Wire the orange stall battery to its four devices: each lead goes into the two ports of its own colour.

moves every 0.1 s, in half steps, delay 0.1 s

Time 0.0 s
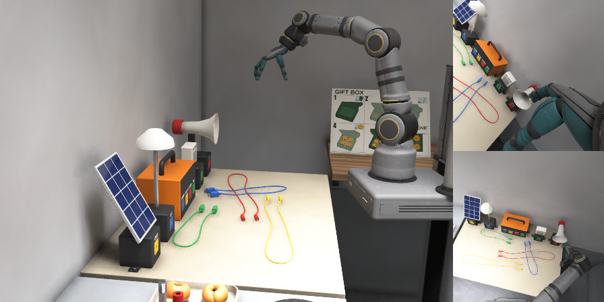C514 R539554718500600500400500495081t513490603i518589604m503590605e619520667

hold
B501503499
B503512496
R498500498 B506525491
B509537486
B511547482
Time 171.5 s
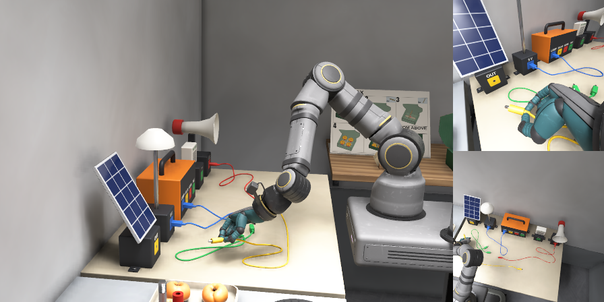C514 R498632542442570457463524590000t514529591i515547594m506538553e563543593

R416518497466564485500
R412522498470560490500e454572478
R411522501473554493500
R424520503480540497500
R443512504488526501500
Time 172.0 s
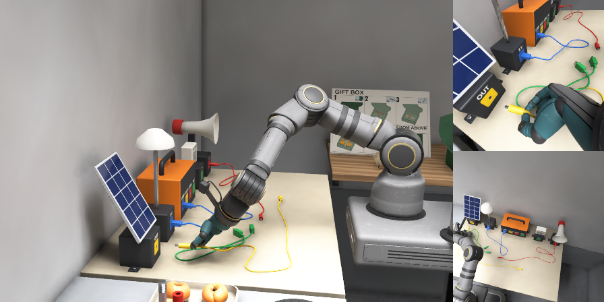C514 R479636541432567470508547588000t514529591i515547594m506538553e553557588

R468506503
hold
hold
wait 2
Rt503522486i506476476
hold
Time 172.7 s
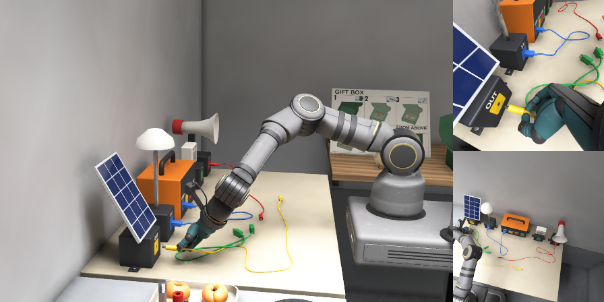C514 R474638542430566473514550585000t514529591i515547594m506538553e550562585

hold
hold
R498498501500502500500
R494498502501504502500
R490500501501506504500
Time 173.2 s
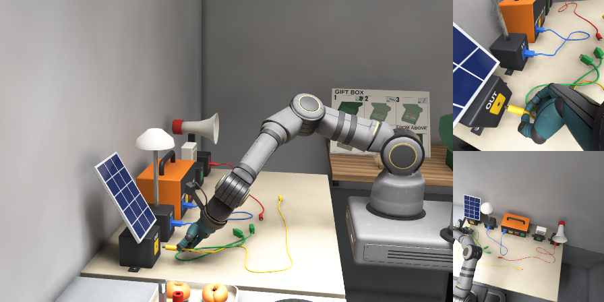C514 R473638542430566473514550585001t514529591i515546594m506538553e550562585

R488500501501508504500
R488500501
R488498501t505524484i506478478
R488498503t506522484i504485489
R487498504t507516490i500495503
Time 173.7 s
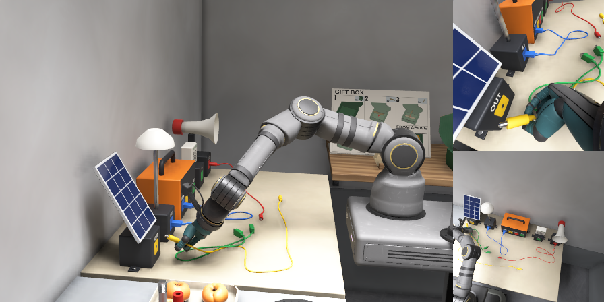C514 R471638542427565477517550585000t511539586i519529578m506538553e550564583

hold
R494500502t508517488i501494498
Rt508515489i502495495
Rt507512492i501498497m500500499
R501498502t506508495i500501501
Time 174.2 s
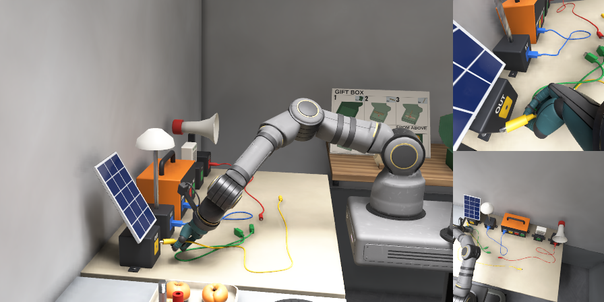C514 R469638542427565477517550585000t510541588i519528583m506538553e549565582

Rt506505496i499504504
hold
hold
R508500500m500500501
R515500500t506506495
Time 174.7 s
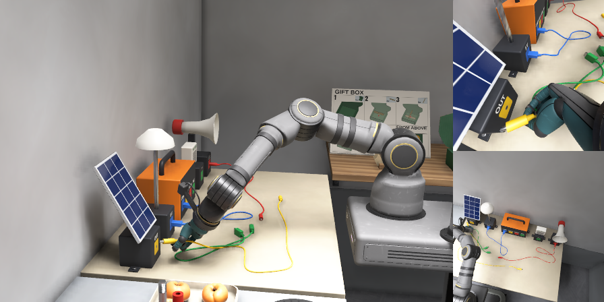C514 R469638542427565477517550585000t510542589i519528583m506538552e549565582

R515498500
Ri500502502
Rt507507495
Rt507507494i500501502
Rt507508494
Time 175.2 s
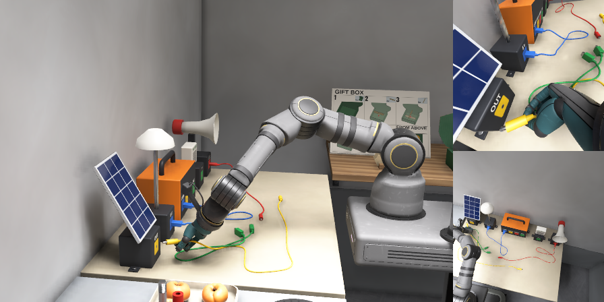C514 R471638542427565477517550585000t510542589i519528582m506538553e550564583

Ri500500501
Rt507509493
hold
Rt507509492
Ri500499500
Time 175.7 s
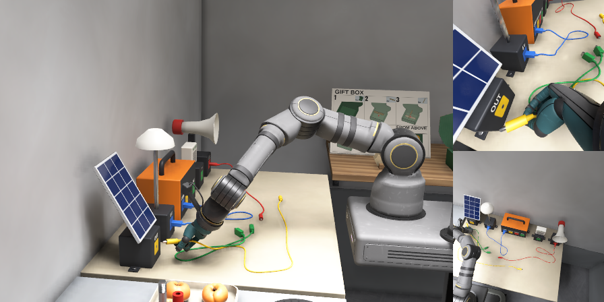C514 R471638542427565477517550585000t510543589i519528583m506538553e550564583

Rt507510492
hold
Rt507511491i500499499
hold
R506500498506500498500
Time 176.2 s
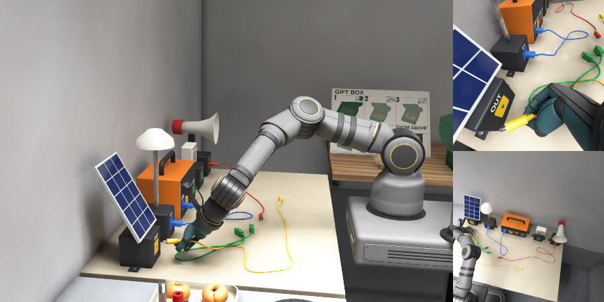C514 R471638542427565477517550585000t510544588i519528582m506538553e550564583

R515498494512498492500
R526498488521498486500
R533498484528496481500
R539500483534496480500
R541500482537496477500
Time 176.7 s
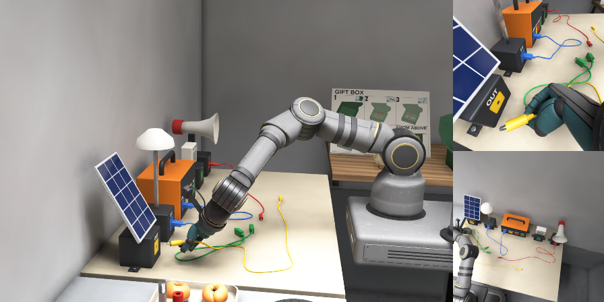C514 R475638541432571483519539590000t510544588i519528582m506538553e549564579

R540500480537496477500t507506495i500501502m500500499
R540500480537496477500t507504496i500502503
R537504483534496480500
R532506487528498481500
R521516492519498488500t506506495
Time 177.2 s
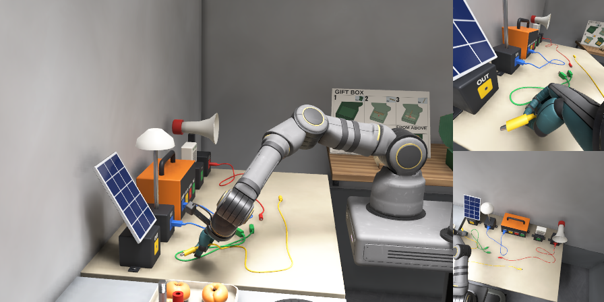C514 R484639537445584502520510597000t510543589i519528583m506538552e549567567

R512522497510500493500m500500501
R504528499
R502528501
R501526502
R501520502
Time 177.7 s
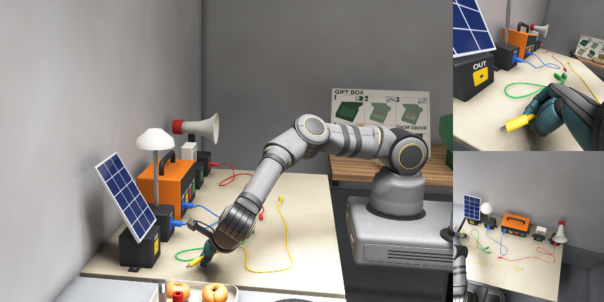C514 R487643536450586510520500598000t510543589i519528583m506538553e549572562

hold
hold
Rt507507494i500501501
Rt506506495i499502502
Rt507508494i500501501
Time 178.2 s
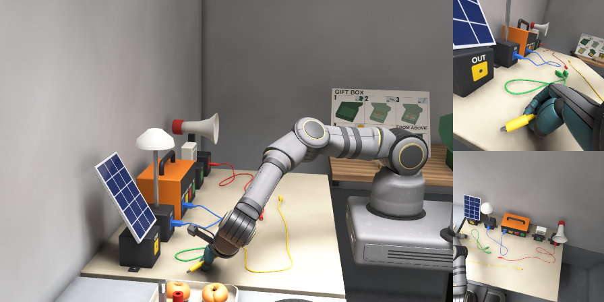C514 R487646536450586510520500598000t510543589i519528583m506538553e549573562

Rt507509493i500500501
Rt505499500i498509506m500499502
Rt502481504i495528511m500499503
Rt500468505i494541511m499499508
Rt501468504i495536509
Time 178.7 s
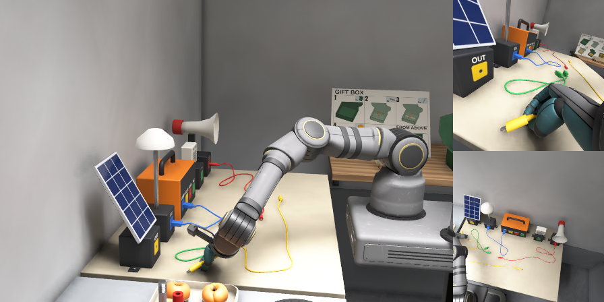C514 R487646536450586510520500598000t509541589i518532584m506537555e549573562

Rt503474503i497525503
Rt503479500m500500503
Rt502484499i499507500
Rt501488498i499506500
R499504502
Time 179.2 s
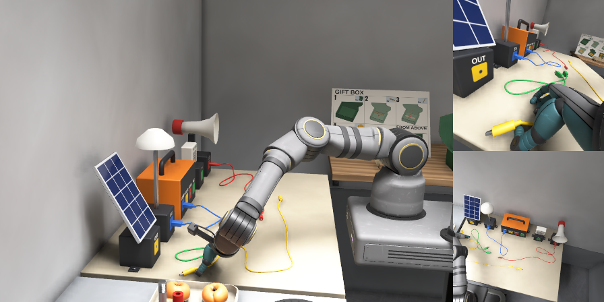C514 R487645536450586510520501598035t514505592i513569593m505537562e549573562

Rt500502500
Rt499506501i499505501
Rt499508501
Rt498506500i498504501
Rt498505500
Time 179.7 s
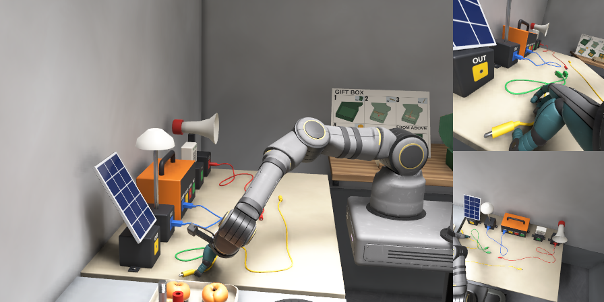C514 R487646535450586510520500598037t515505592i513572592m505537563e549573561

hold
Ri499503501
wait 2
Ri499503502
Rt499500500
hold
R501502502
R499498496t499499500
R499492490500500500500
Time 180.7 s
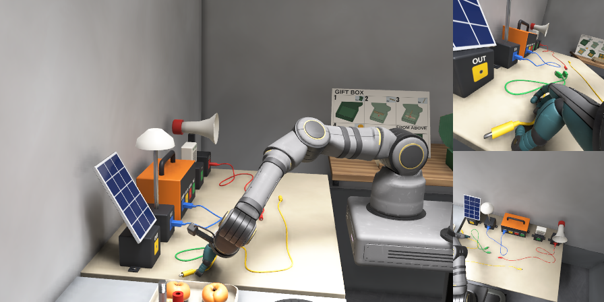C514 R487645535450586510520500598032t513509592i513571593m505537563e549573561

R501480489501500504500i499502501
R507468496501500510500t500499500
R519464509504500520500i501498499
R530468523504500528500i501497499
R531476527506500527500
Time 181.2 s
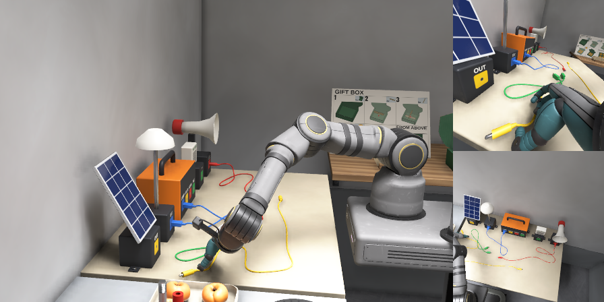C514 R488640535444582511519500598034t512508592i512573594m505537563e550570561

R525482522504500522500
R514490513503500512500
R506496507502500506500
hold
hold
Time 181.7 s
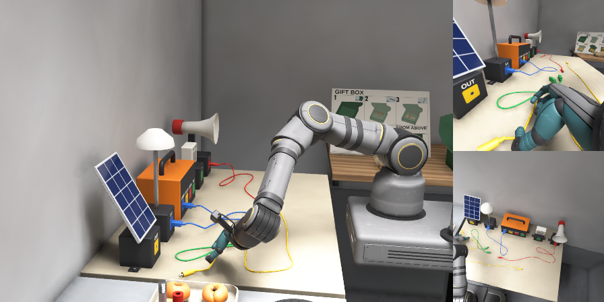C514 R492637538434574513519500598034t512508592i513571593m505537563e551564565

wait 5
R499492502498490501500t501505498i501495498
R494488502499480502500t501511498i501489498e503480524
R490480503497460505500t501511499i501489499e508460543
R487480504497442505500t501511500i501490500
R485482504495426506500t501507500i501495500
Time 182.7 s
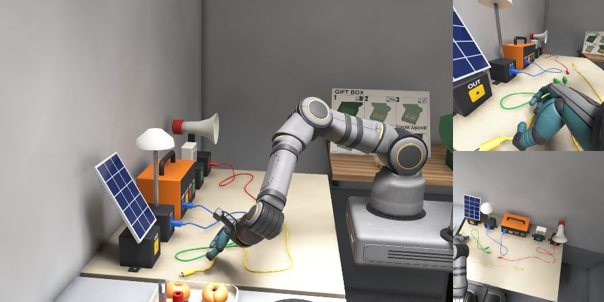C514 R491636538432574506509501600021t513516591i514562592m505537563e551561568

R483490505497420505500t500502500i500498499
R482504503497420505500t500503498i501491496m500500498
R479514500499426504500t500496500i500498500m500500499
R483520499501442504500t501501500m500500501
R485518498502460501500t501507498i501494498m500500499
